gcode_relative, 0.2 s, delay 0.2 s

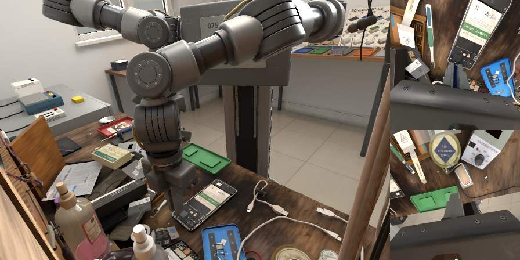R 367 -140 92, 0 0 -100, -42 -91 0, 0. L 599 -22 43, 0 0 -100, 27 96 0, 8. Base. Camera 915 199 425, -80 -38 -47, -37 92 -11

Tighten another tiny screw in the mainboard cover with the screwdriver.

T2 G91 G1 X0.0 Y0.0 Z-0.5 A0.0 B-0.1 C-10.9 S0.2
